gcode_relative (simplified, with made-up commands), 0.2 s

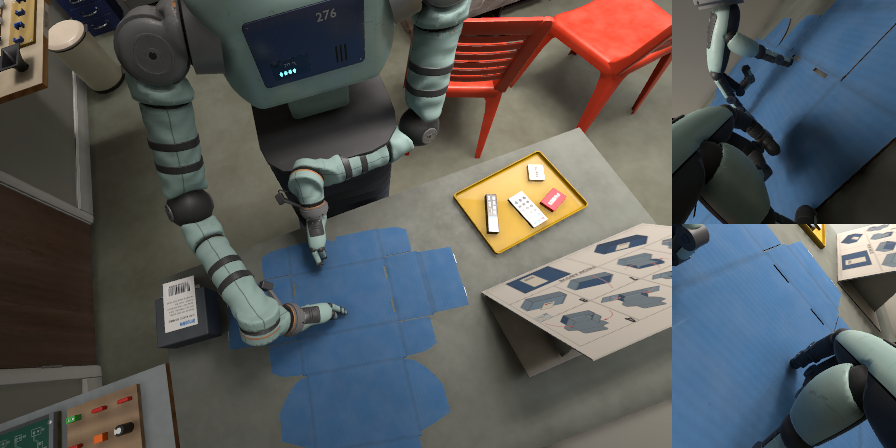R 448 -125 10, 2 0 -100, 9 100 0, 62, tips 8 -11 103, 11 90 103, 5 37 63. L 289 -97 6, 13 -1 -99, -99 8 -13, 33, tips 14 -7 93, 13 -67 91, 5 -37 62. Base. Camera 556 -33 803, -38 -1 -93, 25 96 -11

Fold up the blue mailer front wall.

T1 G91 G1 X-0.5 Y0.4 Z-0.7 A0.0 B0.1 C0.2 S46.4
T1 M100 (thumb) 1.5 0.3 -0.8
T1 M100 (index) 0.4 -1.4 0.3
T2 G91 G1 X0.8 Y0.3 Z10.4 A0.0 B-2.4 C0.2 S17.8
